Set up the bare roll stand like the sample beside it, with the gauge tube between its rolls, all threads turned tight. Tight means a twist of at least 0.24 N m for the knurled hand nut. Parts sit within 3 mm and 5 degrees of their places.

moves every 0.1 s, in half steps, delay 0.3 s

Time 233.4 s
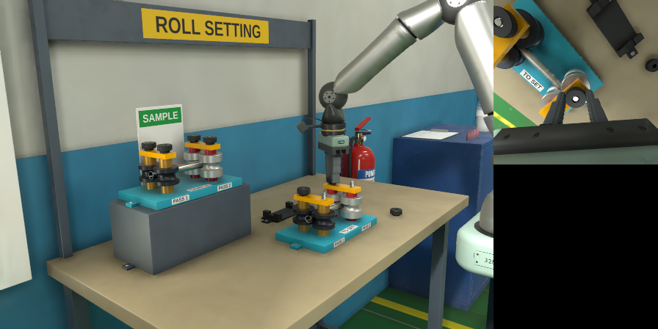C511 R556575549500600500503500600033e619463512

R498500501500616500500
R498500501500616500500
R497500499501616502500
R498500501501616502500
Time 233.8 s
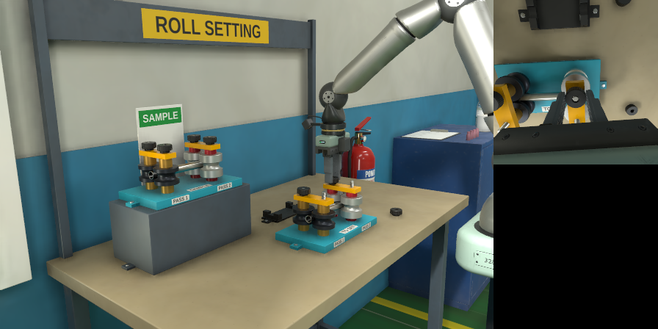C511 R556575549500600500580500560033e617463509

R498500501501616502500
R498500501501616502500e494500490
R498500501501616502500
R498500501501616502500
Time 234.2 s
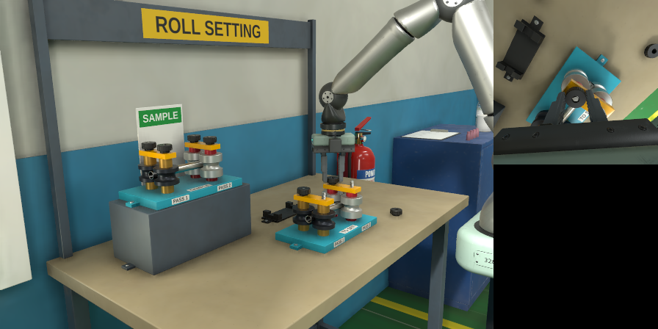C511 R556575549500600500597500476033e615463506

R498500501501616502500
R498500501501610502510
R498500501501568502509
hold
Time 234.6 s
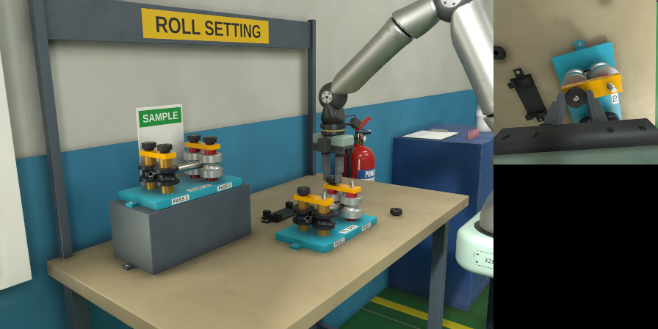C511 R556575549500600500543500409033e613463503

R502502499
R502500499500492500500
R500500500500458500500
R500500500500420500500e511500514
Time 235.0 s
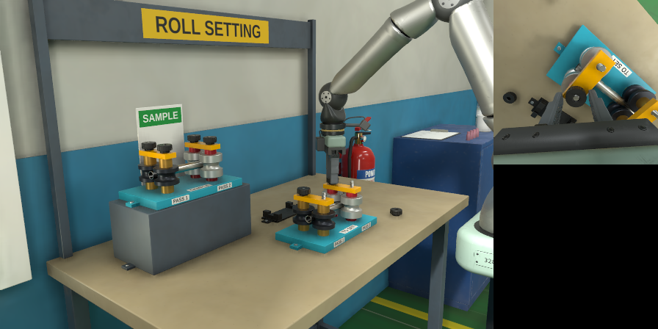C511 R555575549500600500502500400042e612463502

R500500500500402500500
R500500500500400500500
R500500500500400500500
R500500500500400500500
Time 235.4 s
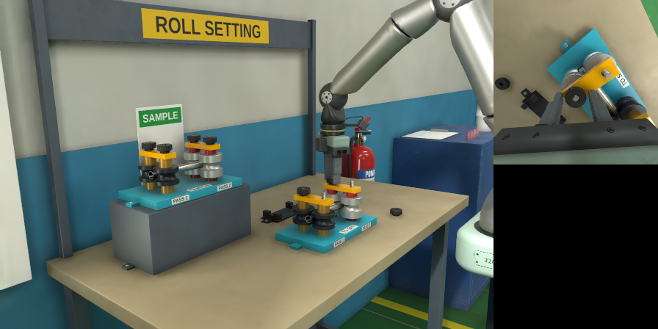C511 R556575548500600500543500410042e614463504

R500500500500400500500
R500500500500400500500e511500517
R500500500500400500500
R500500500500400500500
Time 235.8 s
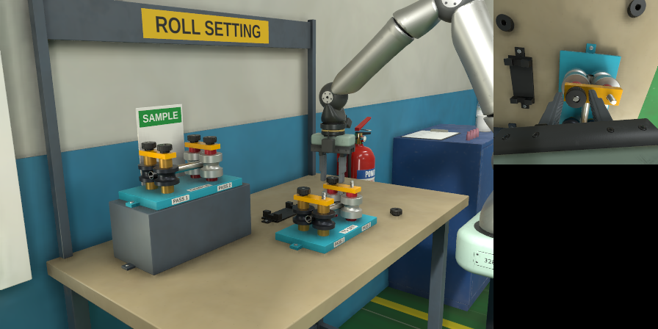C511 R556575549500600500590500456042e615463505

R499500498502398499500
R500500500502406499500
R500500500500442500500
hold
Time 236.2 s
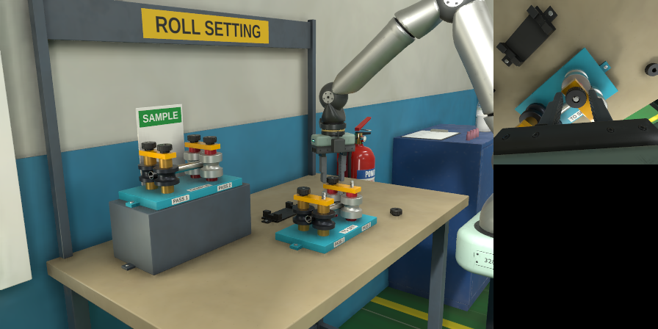C511 R556575548500600500592500540042e617463509

hold
hold
R501500502500504500460
R501500502500512500460
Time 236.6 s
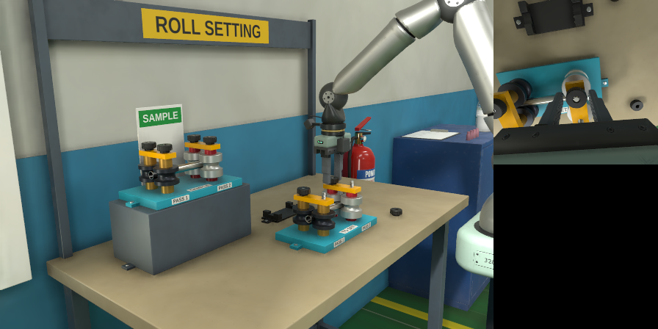C511 R556575548500600500572500570042e618463509

R499500498500544500467
R499500498500578500500e495500496
R499500498500592500500
R499500498500592500500
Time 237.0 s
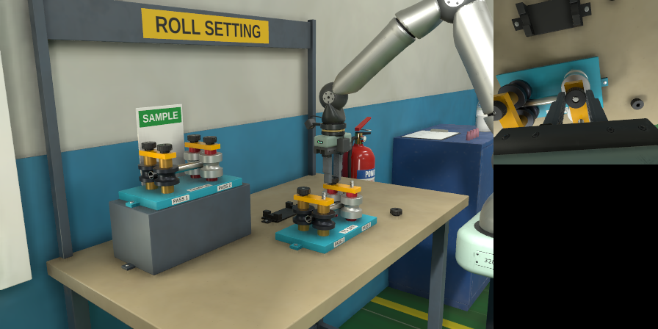C511 R556575549500600500578500563033e617463509

R499500498500572500500
R499500498500552500500
R499500498500542500500
R497500499500540500500
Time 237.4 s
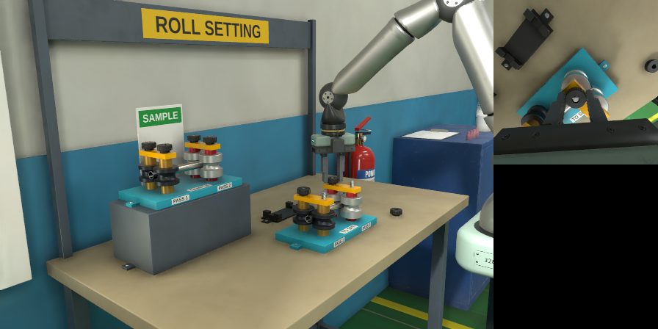C511 R556575549500600500600500502033e616463507

R497500499500540500500
R497500499498540501500
R497500499499532503500
R500500500502486499500
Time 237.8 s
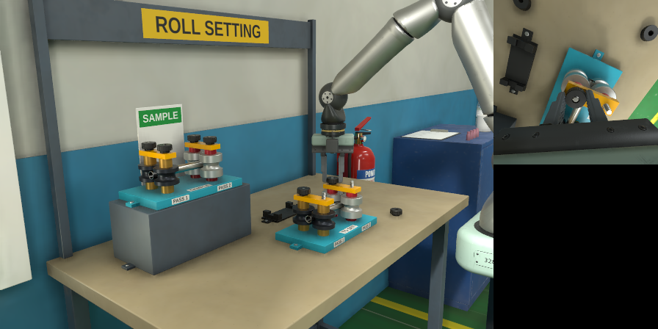C511 R556575549500600500596500473033e615463506

hold
hold
hold
hold
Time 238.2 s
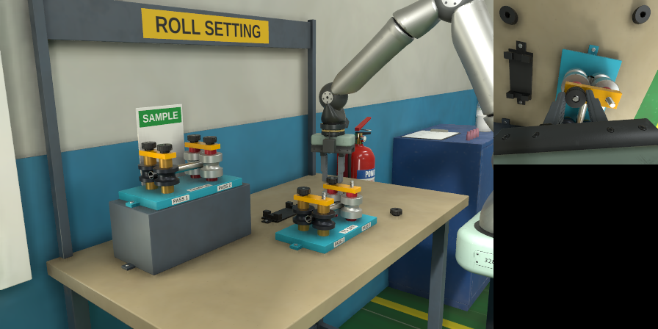C511 R556575548500600501593500463033e615463505

R501500502498514501500
R499500503498530501500
R499500503498542501500
R500500500500548500500
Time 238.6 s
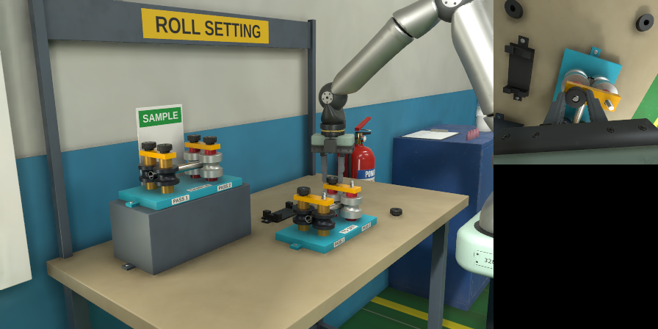C511 R556575548500600500592500461033e615463505

R499500498500550500500
R497500499500552500500
R497500499500548500500
R498500501500540500500
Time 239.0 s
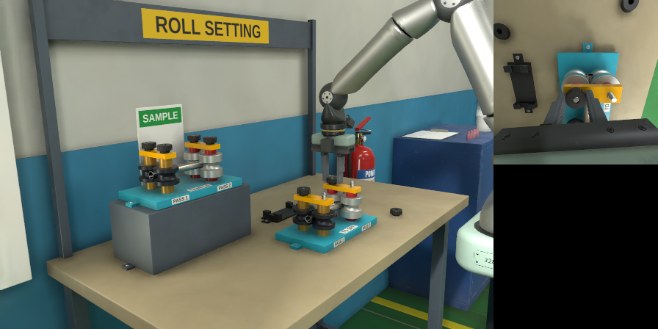C511 R556575549500600500574500433032e614463504

R500500500500524500500
R501500502
R501500502500504500500
hold
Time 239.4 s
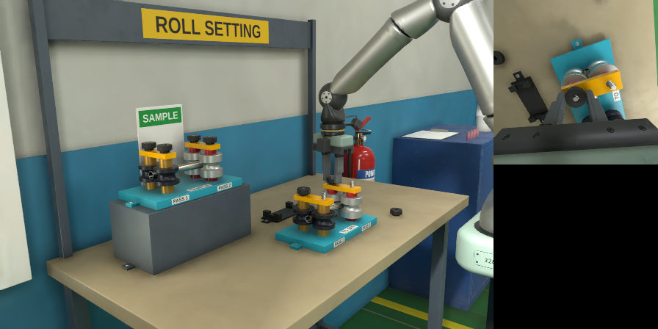C511 R556575549500600499554499416033e613463503

R500500500500502500510
R500500500500502500509
hold
R500500500
R500496500
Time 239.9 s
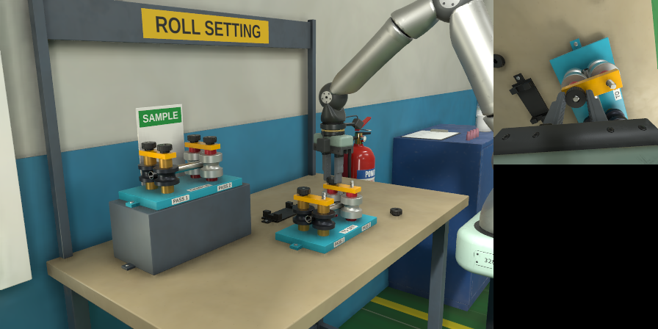C511 R556575549500600499553499415041e613463503

R499478503500498500500
R498456508500494500500
R492442531500478500500
R485440559500462500500
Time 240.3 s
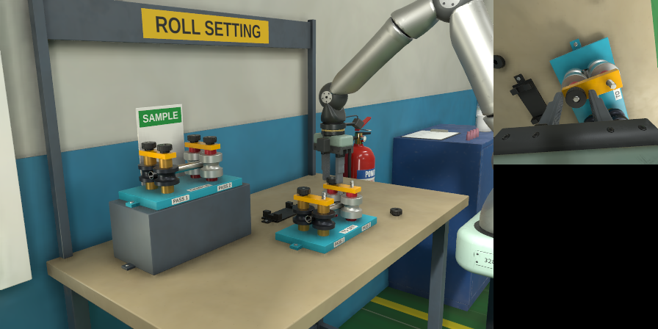C511 R556574549500600499552499415042e614463503

R480460584500452500500e485516543
R478486595500444500500e471526559
R475512602500440500500e462536567
R474526597501440502503e461544570
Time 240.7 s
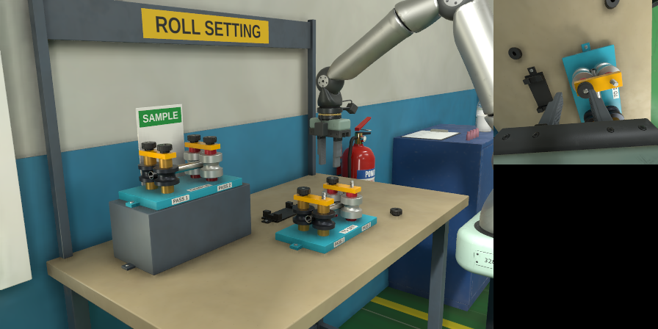C511 R553562558500600500569500428042e614464507

R478540592501440502500e465548572
R479554587503440501500e468552573
R480570577503442501500
R483580563500444500500
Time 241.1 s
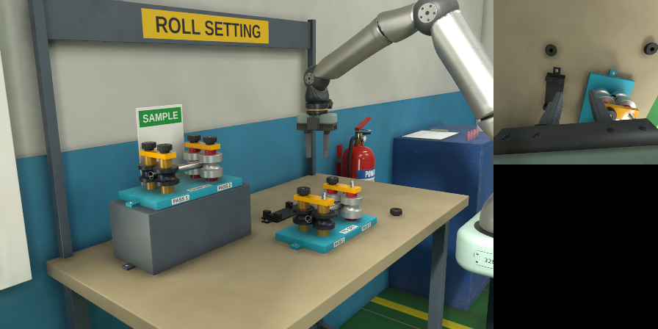C511 R547565580500600499594500465045e605473522

R489586545500456500500
R492586529501470502500
R497570514501484502500
R499548506
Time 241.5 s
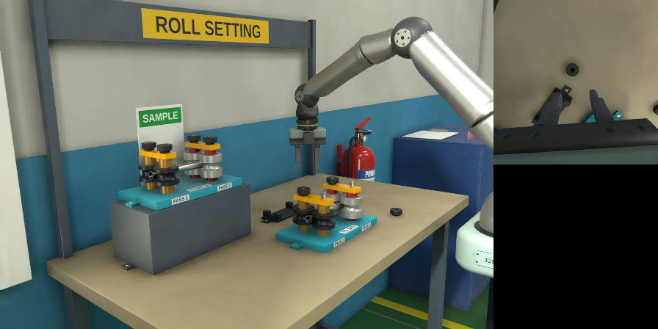C511 R543581595500600499600500508045e599486537

R498524501
R499508498
hold
hold
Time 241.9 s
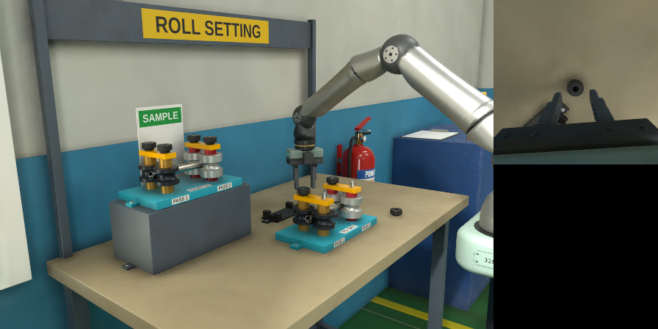C511 R543595598500600500598500518045e596491541

R500520500
R502540499
R501540497
R500528500
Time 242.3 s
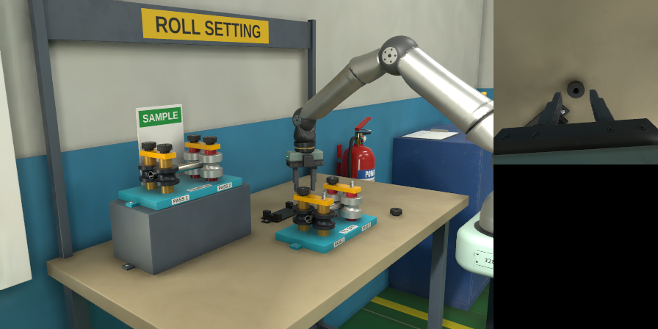C511 R542595598500600500598500518045e596492541

R500516500
hold
hold
R500500500502500499460
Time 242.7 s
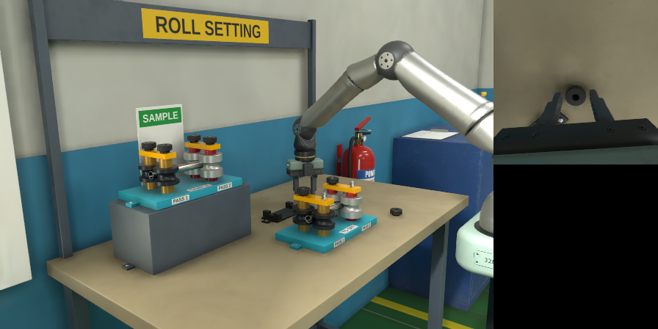C511 R543603598500600500598500518045e594495542

R500500500502500499460
R500500500500500500467
hold
hold
